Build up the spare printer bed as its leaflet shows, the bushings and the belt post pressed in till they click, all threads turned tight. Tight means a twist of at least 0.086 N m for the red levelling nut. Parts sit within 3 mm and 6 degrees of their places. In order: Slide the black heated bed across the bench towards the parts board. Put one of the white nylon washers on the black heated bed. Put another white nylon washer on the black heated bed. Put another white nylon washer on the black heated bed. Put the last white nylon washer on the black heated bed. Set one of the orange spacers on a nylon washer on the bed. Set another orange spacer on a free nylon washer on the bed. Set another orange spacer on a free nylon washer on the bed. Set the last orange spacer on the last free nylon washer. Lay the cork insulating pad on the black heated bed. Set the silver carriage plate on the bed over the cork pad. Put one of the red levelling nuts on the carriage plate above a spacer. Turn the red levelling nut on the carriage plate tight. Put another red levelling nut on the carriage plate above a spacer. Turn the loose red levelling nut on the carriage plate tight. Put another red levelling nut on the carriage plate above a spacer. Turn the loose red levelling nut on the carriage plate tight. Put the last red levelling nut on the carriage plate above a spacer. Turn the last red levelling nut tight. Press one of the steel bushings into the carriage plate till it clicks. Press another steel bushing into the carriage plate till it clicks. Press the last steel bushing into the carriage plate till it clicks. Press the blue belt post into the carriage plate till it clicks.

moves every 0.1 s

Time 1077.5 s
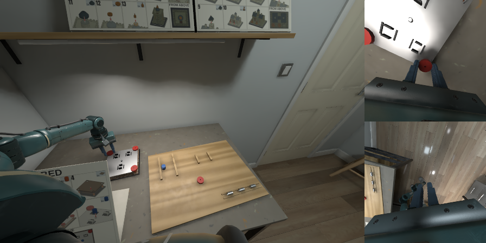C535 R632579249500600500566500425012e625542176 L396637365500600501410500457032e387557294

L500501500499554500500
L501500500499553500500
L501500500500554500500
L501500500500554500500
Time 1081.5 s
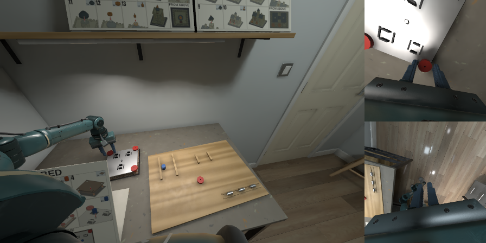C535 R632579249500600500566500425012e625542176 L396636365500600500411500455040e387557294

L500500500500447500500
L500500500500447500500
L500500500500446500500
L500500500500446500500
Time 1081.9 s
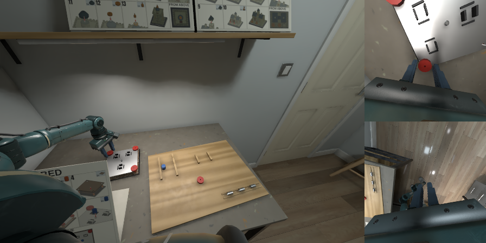C535 R632579249500600500566500425012e625542176 L396636365500600500469500405040e387558294

L500500500500453500485e500497501
L500500500500491500500
L500500500500530500500
L500500500500550500500
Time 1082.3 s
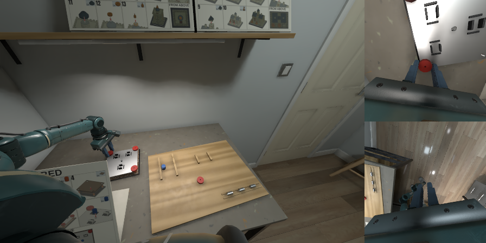C535 R632579249500600500566500425012e625542176 L396637365500600500487500401033e387558294

L500500500500554500500
L500500500500554500500
L500500500500554500490
L500500500500554500500
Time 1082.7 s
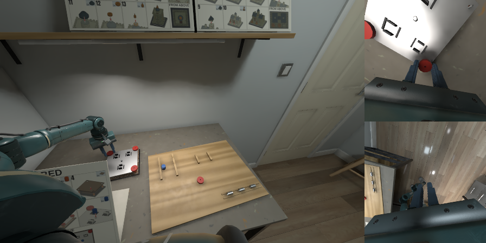C535 R632579249500600500566500425012e625542176 L396637365500600500414500448032e387558294

L500500500500554500500
L500500500500553500500
L500500500500553500500
L500500500500554500500e499497500
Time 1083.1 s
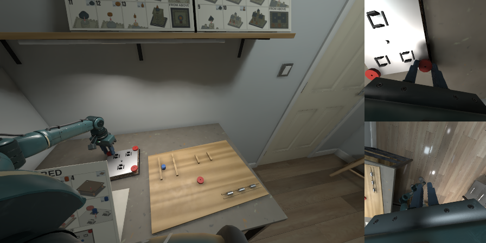C535 R632579249500600500566500425012e625542176 L396637365500600501403500524032e387558294

L500500500500555500500
L501500500500554500500
L501500500500554500500
L501500500499554500500
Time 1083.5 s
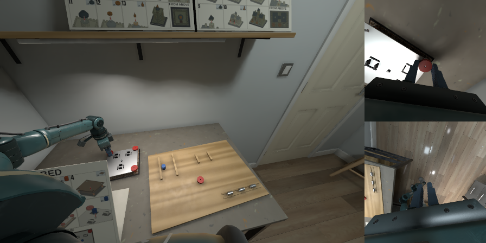C535 R632578249500600500566500425012e626542176 L396636365500600501449499586032e387557294

L501500500499554500500
L501500500499554500500
L501500500499554499500e501497502
L501500500499554499500
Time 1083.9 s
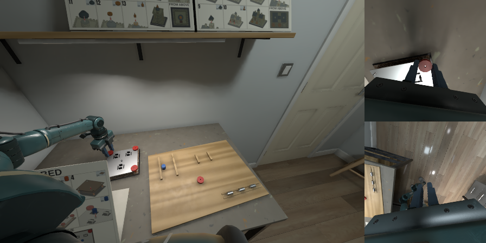C535 R632578249500600500566500425012e626542176 L396637365500600501525499597032e387557294

L501500500499554500500
L500500499500554500500
L500500500500496500500
hold
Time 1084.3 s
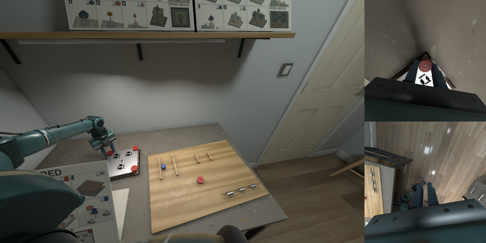C535 R632578249500600500566500425012e625542176 L396637365500600501559499581032e387557294

L500500500500486500500
hold
hold
L500500500500512500500
L500500500500522500500
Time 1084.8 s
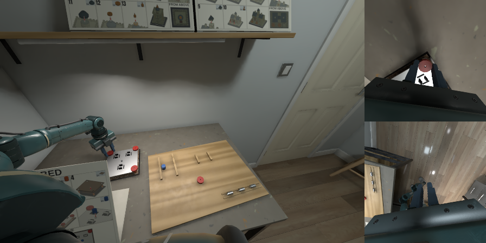C535 R632578249500600500566500425012e625542176 L396637365500600501554499584032e387557294

L500500500500518500500
hold
hold
hold
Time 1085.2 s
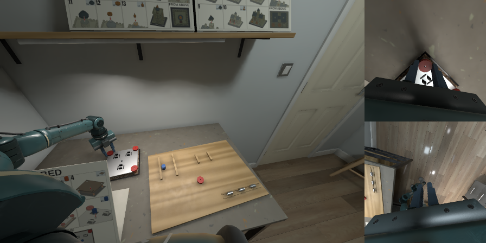C535 R632578249500600500566500425012e625542176 L396637365500600501566499575032e387557294

L500500500500501500511
hold
L500500500500500500500
hold
hold
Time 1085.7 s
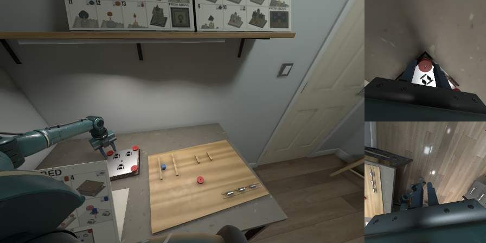C535 R632578249500600500566500425012e625542176 L396637365500600501567499575043e387557294

hold
Le500496501
hold
Le500492503
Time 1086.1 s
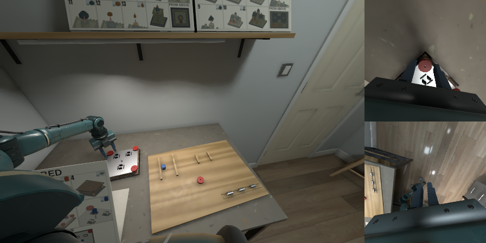C535 R632579249500600500566500425012e625542176 L396637365500600501567499574043e387556294

Le500490503
Le501490505
hold
Le501492503
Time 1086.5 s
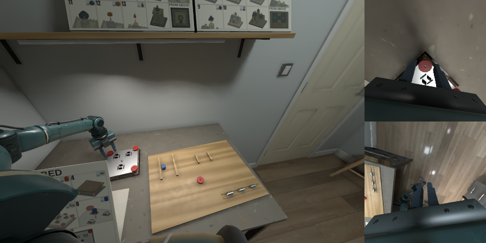C535 R632579249500600500566500425012e625542176 L396637365500600501567499575043e387553296

hold
L499499501e501495503
Le501496502
hold
